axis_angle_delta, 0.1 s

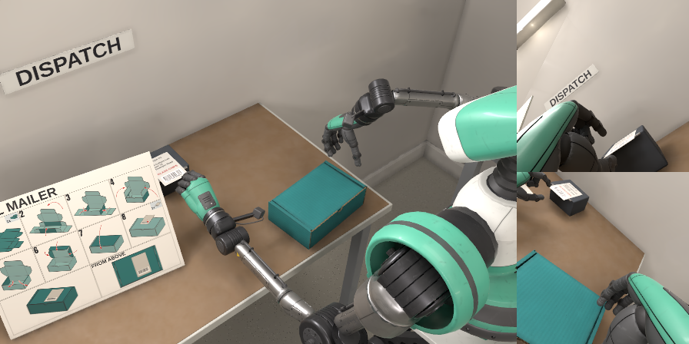R 474 -113 163, -16 4 -99, 98 10 -16, 69, tips 15 -11 123, 21 71 126, 4 74 126, -12 72 121, -28 74 109. L 688 217 98, 87 -6 -48, -48 4 -88, 18, tips 15 -24 124, 15 -70 126, 6 -44 74, -10 -40 66, -21 -39 60. Base. Camera -209 762 1137, 54 -48 -69, -65 -76 1

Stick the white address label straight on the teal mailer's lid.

right position: 0.0 0.0 0.0; gripper: 6.8; thumb: 0.0 0.0 0.0; index: 0.0 0.0 0.0; middle: 0.0 0.0 0.0; ring: 0.0 0.0 0.0; little: 0.0 0.0 0.0
left position: 1.8 0.0 -1.6; rotation: -0.27 -0.33 0.91 2.1; gripper: 1.8; thumb: 0.0 0.0 0.0; index: 0.0 0.0 0.0; middle: 0.0 0.0 0.0; ring: 0.0 0.0 0.0; little: 0.0 -0.1 0.0
base: 0.0 0.0 0.0
